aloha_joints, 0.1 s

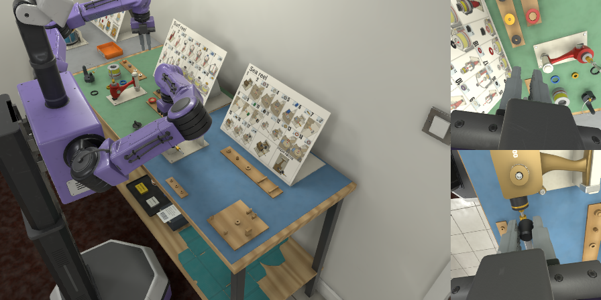R joints 120 22 72 110 -39 -91 11, 397 -12 165, 0 0 -100, 99 12 0, 21. L joints 140 69 52 90 -30 -124 -50, 487 441 257, 0 0 -100, -94 34 0, 15. Torso joints 716. Base. Camera -10 -1050 1043, 38 64 -67, 86 -51 0
[2.452, 1.206, 0.911, 1.573, -0.526, -2.172, -0.864, 0.16, 2.092, 0.388, 1.253, 1.924, -0.677, -1.581, 0.186, 0.22, 0.716, 0.000, 0.000, 0.000]

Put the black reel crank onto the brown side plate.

[2.452, 1.205, 0.911, 1.573, -0.524, -2.173, -0.863, 0.16, 2.066, 0.229, 1.277, 1.817, -0.677, -1.549, 0.226, 0.00, 0.715, 0.000, 0.000, 0.000]
